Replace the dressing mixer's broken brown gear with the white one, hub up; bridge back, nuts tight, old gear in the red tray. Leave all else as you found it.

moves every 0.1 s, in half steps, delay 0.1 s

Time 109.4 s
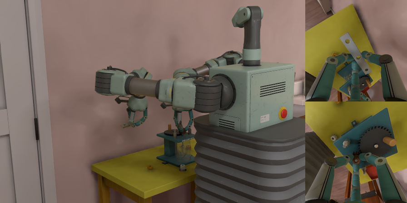C511 R531619695500600500537500593016t500484647i515508647m486508647e595545718 L475610685482593533441463572017t500523647i510491645m490491644e457549601

R514422507503500504500
R540438528509498509500
R567462550517498515500
R593488571522498519500
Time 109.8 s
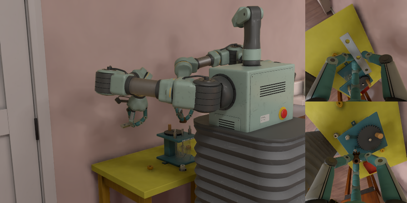C511 R534606698497600503537498593016t500485647i515508647m486508647e604535719 L475610685482593533441463572017t500523647i510491645m490491644e457549601

R603510577524498520500
R605530578519498516500
R597548575515498510500
R589566569510498502500
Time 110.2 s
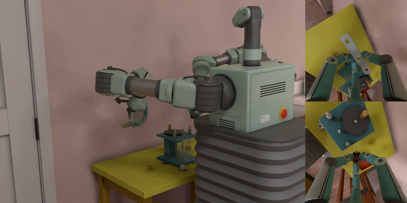C511 R551608712486598516537490593016t500485647i515508647m486508647e628538722 L475610685482593533442463572017t500523647i510491645m490491644e457549601

R580580565507498499500
R576590560503498495500
R574592559502500492500
R572594558502500492500 L501498498
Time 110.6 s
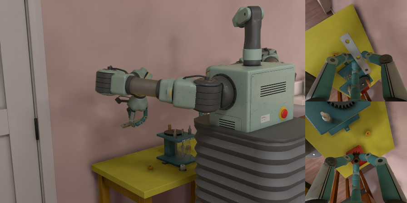C511 R565622723487597519535487593016t500485647i515508647m486508647e641547722 L475610685482593533441463572017t500523647i510491645m490491644e457549601

R571592556502500492500
R560588546501498494500
R547580536
R528564520
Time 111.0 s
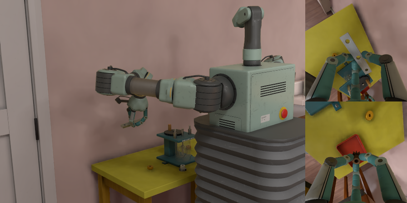C511 R575636732491598519534485593016t500485647i515508647m486508647e647553721 L475610685482593533441463572017t500523647i510491645m490491644e457549601

R514548509501500498500i492497496m509496496
R504526500
hold
hold
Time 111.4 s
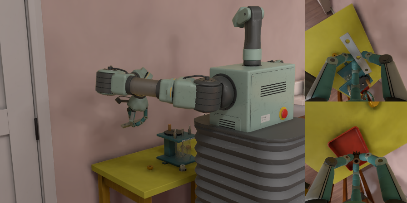C511 R579646735492598519534485593016t500485647i515509646m486508647e648558721 L475610685482593533441463572017t500523647i510491645m490491644e457549601

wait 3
R499496497
R497496496
hold
hold
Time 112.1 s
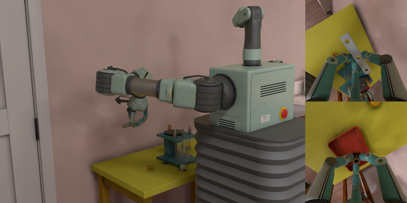C511 R579647735492598519534485593016t500485647i515509646m486508647e648559721 L475610685482593533442463572017t500523647i510491645m490491644e457549601

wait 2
R502498496
R501502498
R501506498
R499508497
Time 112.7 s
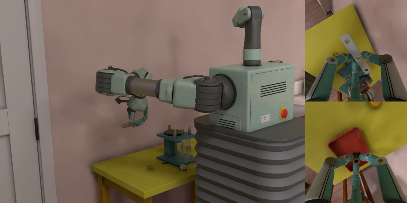C511 R579647735492598519534485593016t500485647i515509646m486508647e647559721 L475610685482593533441463572017t500523647i510491645m490491644e457549601

R500510496
R500510496
R501512498
R501512498
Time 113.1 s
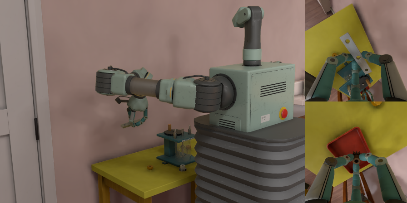C511 R579650734492598519534485593016t500485647i515509646m486508647e647560721 L475610685482593533441463572017t500523647i510491645m490491644e457549601

R501512498
R501510498
R499510497
R499512497
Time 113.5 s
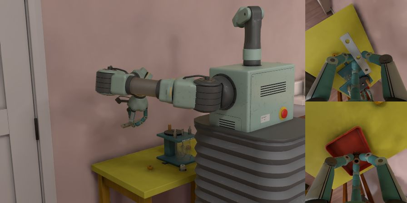C511 R579652735492598519534485593016t500485647i515509646m486508647e646561721 L475610685482593533441463572017t500523647i510491645m490491644e458549601

R500512496
R502512496
R501510498
R499510497
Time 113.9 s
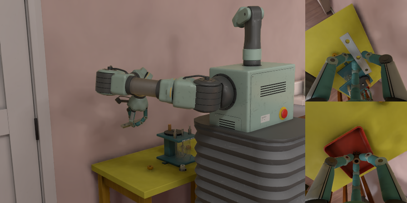C511 R579655735492598519534485593016t500485646i515509646m486508647e646563721 L475610685482593533441463572017t500523647i510491645m490491644e458549601

R499512497
R502512496i490496495m509494495
R501496498t500506498i487495494m510493495
Ri486494493m508493496
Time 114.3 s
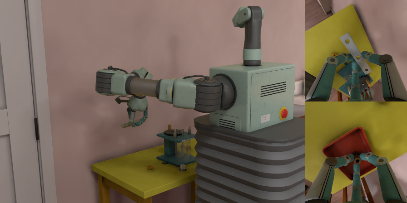C511 R578655735492598519534485593016t500486646i516510647m488509646e645564721 L475610685482593533441463572017t500523647i510491645m490491644e457549601

hold
R502496496t500506497
hold
hold
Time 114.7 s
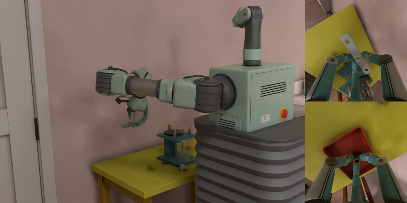C511 R578655735492598519534485593016t500486646i515509646m487508646e645563721 L475611685482593533441463572017t500523647i510491645m490491644e458549601

Rt500504498i492496496m507496497
Rt500501499i498499499m502499499
Rt500499500i501501500m499501500
Rt500498500i502501500m498501500
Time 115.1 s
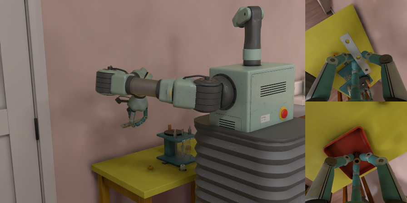C511 R579655735492598519534485593017t500485646i516510647m486508647e645563721 L475610685482593533442463572017t500523647i510491645m490491644e458549601

R501498498t500497500i503502500m497502500
R501494498t500494500i504503500m495503500
R501478498t500492500i506503500m493503500
R500458496i503501500
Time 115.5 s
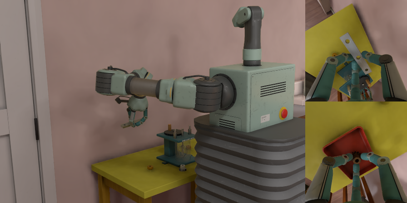C511 R579655735492598519534485593026t500480646i519512647m482511647e645563721 L475610685482593533441463572017t500523647i510491645m490491644e457549601

R500438487500498500500
R498428472500494500500m499501500
R493438439498482499500t500499500
R486454407499472497500
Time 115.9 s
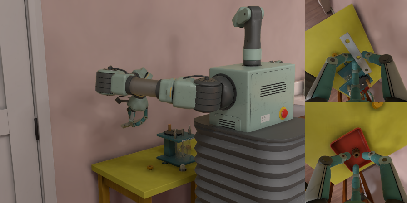C511 R578645732491598519532485593034t500475646i522513647m478513647e648559721 L475610685482593533441463572017t500523647i510491645m490491644e457549601

R483472381500464496500
R481480372500462496500
R480484369499462497500
R474486368499460497500
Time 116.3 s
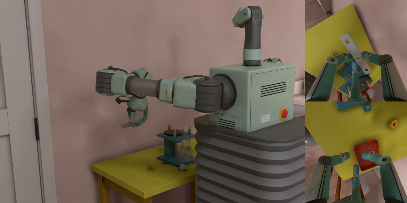C511 R575640713490598517512485598034t500475646i522513647m478513647e645556721 L475610685482593533441463572017t500523647i510491645m490491644e458549601

R463488372502462496500
R453490376504462497500
R438492384508464497500
R425494392510466498500e329498487
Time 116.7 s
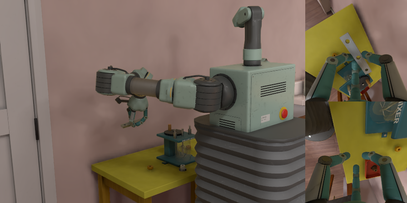C511 R567639689487598516486483598034t500475646i522513647m478513647e623556724 L475610685482593533441463572017t500523647i510491645m490491644e458549601

R412496401514468498500
R404498408514470498500
R395502417516474499500
R393504423516476499500
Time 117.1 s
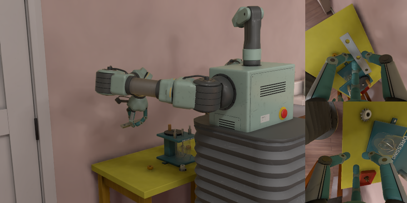C511 R553638675486597521471476592034t500475646i522513647m478513647e598555720 L475611685482593533441463572017t500523647i510491645m490491644e458549601

R399504432516478499500
R408502441516480499500
R430500456512488499500
R451500468509492500500
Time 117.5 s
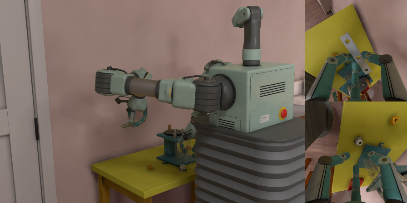C511 R536639664484595528459468585034t500475646i522513647m478513647e573555707 L475611685482593533441463572017t500523647i510491645m490491644e458549601

R475498484
hold
R501498498
R503498499500498500500
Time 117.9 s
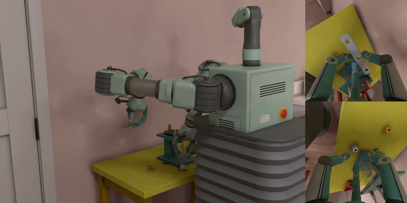C511 R530639661484594530457465583034t500475646i522513647m478513647e565554701 L475610685482593533441463572017t500523647i510491645m490491644e458549601

hold
hold
hold
hold
R504498500
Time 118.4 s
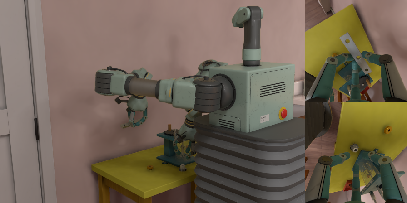C511 R530639661484594530456466583034t500475646i522513647m478513647e565554701 L475611685482593533441463572017t500523647i510491645m490491644e457549601

R506498501
R506500501
hold
hold
hold
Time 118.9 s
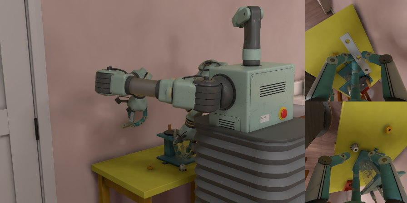C511 R531640661484594530456466583034t500475646i522513647m478513647e565554701 L475611685482593533441463572017t500523647i510491645m490491644e457549601

R501508507495498497500
R498520514487498494500
R492538525479500488500
R488550530474500485500
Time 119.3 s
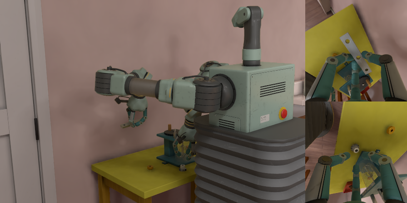C511 R530642663486595526455470584034t500475646i522513647m478513647e567556703 L475610685482593533441463572017t500523647i510491645m490491644e457549601

R490556526476500486500
R493554519480500491500t500503500i496498500m504498500
R498548510487500494500t500504500m504497500
R500538504t500504500i496497500m504497500e514542504
